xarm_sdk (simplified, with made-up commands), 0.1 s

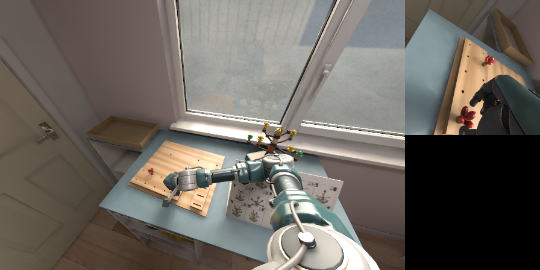R 490 -89 972, 3 -3 -100, 92 40 2, 22, tips 15 22 124, 16 73 125, 6 44 74, -10 40 66, -21 39 59. Base. Head -30 40. Camera 127 -47 1619, 66 -38 -64, -50 -87 0
arm.set_servo_cartesian([490.2, -89.1, 971.8, 179.0, 2.3, 113.7])
arm.set_gripper_position(192)
arm.move_thumb(15.3, 21.7, 124.2)
arm.move_index(15.5, 73.0, 125.1)
arm.move_middle(5.7, 43.8, 73.9)
arm.move_ring(-9.8, 40.2, 65.9)
arm.move_little(-21.1, 39.4, 59.5)
base.move(0.0, 0.0, 0.0)
head.move(-30.0, 39.9)

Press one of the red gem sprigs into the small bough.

arm.set_servo_cartesian([489.6, -89.1, 962.4, 178.8, 2.3, 113.8])
arm.set_gripper_position(154)
arm.move_thumb(14.4, 23.9, 124.2)
arm.move_index(14.7, 70.2, 125.1)
arm.move_middle(5.7, 43.9, 73.9)
arm.move_ring(-9.9, 40.6, 65.6)
arm.move_little(-20.8, 39.4, 59.6)
